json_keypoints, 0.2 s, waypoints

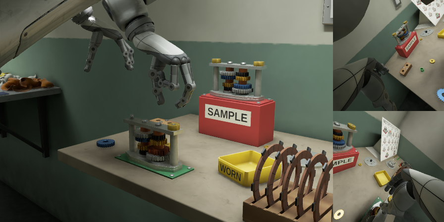R 551 156 147, 0 0 -100, 58 -81 0, 32, tips 15 26 134, 25 75 136, 7 75 135, -11 43 71. L 500 480 190, 0 0 -100, -100 0 0, 104, tips 9 10 133, 25 -112 135, 6 -113 135, -11 -113 131. Camera 236 -559 303, 38 90 -23, 92 -39 -1
{"right": {"points": [550.6, 156.1, 267.5, 535.9, 177.6, 147.5, 566.1, 135.3, 147.5], "thumb": [14.6, 26.4, 134.0], "index": [25.4, 74.6, 135.6], "middle": [6.6, 74.6, 135.2], "ring": [-10.7, 43.5, 71.0]}, "left": {"points": [500.6, 479.9, 309.5, 438.4, 479.7, 189.7, 562.1, 479.7, 189.4], "thumb": [8.8, 9.9, 133.1], "index": [24.9, -112.5, 134.8], "middle": [6.5, -112.6, 135.3], "ring": [-11.4, -113.3, 131.3]}}

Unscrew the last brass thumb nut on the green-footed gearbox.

{"right": {"points": [546.2, 139.6, 270.0, 534.3, 162.4, 149.9, 558.1, 116.2, 150.1], "thumb": [14.2, 26.2, 134.0], "middle": [6.6, 73.9, 135.1], "ring": [-10.7, 43.8, 70.6]}, "left": {"points": [500.5, 479.9, 309.2, 438.4, 479.8, 189.3, 562.1, 479.8, 189.1]}}
